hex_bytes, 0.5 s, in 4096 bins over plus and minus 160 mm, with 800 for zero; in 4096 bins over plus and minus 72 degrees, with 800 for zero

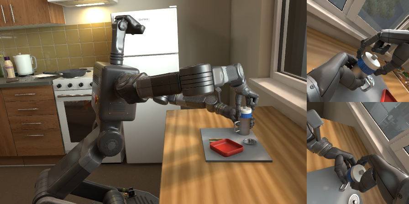R 389 359 1020, 0 100 0, 83 0 55, 52, tips 16 13 124, 24 80 126, 6 81 125, -10 42 56, -22 42 51. L 391 413 1020, -1 30 -95, -100 1 1, 44, tips 16 -16 124, 21 -74 125, 5 -75 125, -12 -75 121, -28 -70 110. Base. Camera 474, -2 27 96, 100 7 0

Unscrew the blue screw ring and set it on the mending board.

8158047B08008008009CE7F17FC80C800800800800800800800800800800800800800800800800800800B20800800800800800800800800800800800800800800800800800800
